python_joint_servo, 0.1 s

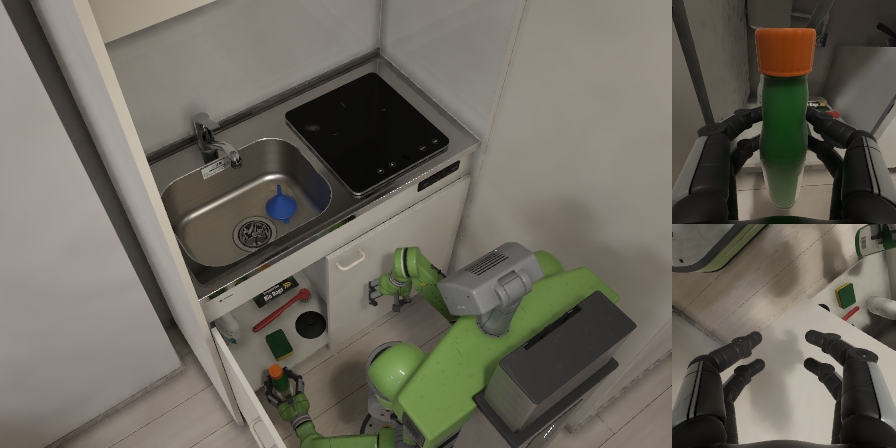R joints -27 -41 87 82 111 155 85, 399 -44 385, 21 6 -98, 56 81 17, 47, tips 18 -32 146, 18 32 146, -18 32 146, -18 -32 146. L joints 50 -31 24 72 115 -67 -1, 451 313 176, 98 -13 -14, -12 -99 8, 37, tips 19 28 146, 18 -24 146, -18 -27 146, -18 31 146. Torso joints 246. Camera -276 593 2004, 49 -33 -81, -57 -82 -1
right.servo_j([-0.477, -0.713, 1.522, 1.424, 1.940, 2.711, 1.482])
right.gripper.move(0.047)
right.move_thumb(0.018, -0.032, 0.146)
right.move_index(0.018, 0.032, 0.146)
right.move_middle(-0.018, 0.032, 0.146)
right.move_ring(-0.018, -0.032, 0.146)
left.servo_j([0.873, -0.533, 0.413, 1.260, 2.007, -1.168, -0.024])
left.gripper.move(0.037)
left.move_thumb(0.019, 0.028, 0.146)
left.move_index(0.018, -0.024, 0.146)
left.move_middle(-0.018, -0.027, 0.146)
left.move_ring(-0.018, 0.031, 0.146)
torso.move(0.246)

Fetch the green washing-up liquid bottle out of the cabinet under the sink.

right.servo_j([-0.477, -0.713, 1.522, 1.425, 1.941, 2.711, 1.482])
right.gripper.move(0.048)
right.move_index(0.018, 0.032, 0.147)
right.move_middle(-0.018, 0.032, 0.147)
right.move_ring(-0.018, -0.032, 0.147)
left.servo_j([1.063, -0.628, 0.430, 1.331, 2.058, -1.472, 0.100])
left.gripper.move(0.022)
left.move_thumb(0.018, -0.002, 0.133)
left.move_index(0.018, 0.014, 0.127)
left.move_middle(-0.018, 0.013, 0.127)
left.move_ring(-0.018, -0.007, 0.130)
